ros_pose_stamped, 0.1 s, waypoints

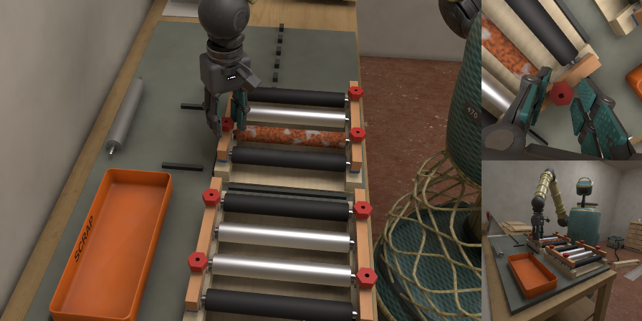R 718 -102 131, 1 0 -100, 100 9 1, 38. Base. Camera 977 692 814, -25 -68 -69, -94 34 0
pose: {position: {x: 0.7184, y: -0.1022, z: 0.1310}, orientation: {x: 0.673, y: 0.739, z: 0.004, w: 0.001}}
gripper: {position: 0.0381}
base: {forward: 0.0000, left: 0.0000, turn_left: 0.000}

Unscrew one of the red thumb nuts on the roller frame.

pose: {position: {x: 0.7179, y: -0.1024, z: 0.1308}, orientation: {x: 0.657, y: 0.754, z: 0.004, w: 0.000}}
gripper: {position: 0.0209}
base: {forward: 0.0002, left: 0.0000, turn_left: 0.000}
